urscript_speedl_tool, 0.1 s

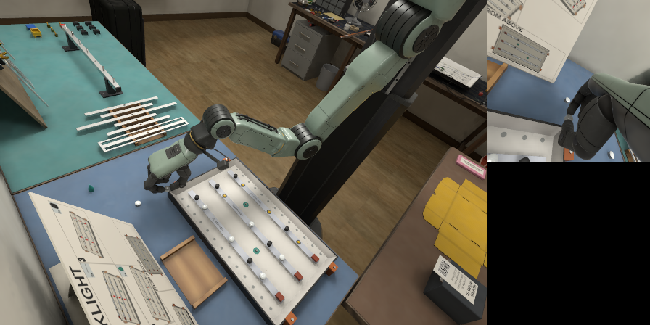R -83 624 451, -4 100 -1, -92 -4 -40, 4, tips 22 38 129, 24 69 131, 8 52 85, -13 49 75. Base. Camera 1469, 17 70 69, 97 -23 0

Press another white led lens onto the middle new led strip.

speedl(in_tool([0.056, -0.216, -0.012, -0.01, -0.01, -0.46]), a=5)
rq_move(250)
set_thumb([0.000, 0.000, 0.000])
set_index([0.000, 0.000, 0.000])
set_middle([0.000, 0.000, 0.011])
set_ring([0.000, 0.000, 0.000])
set_base([0.000, 0.000, 0.00])
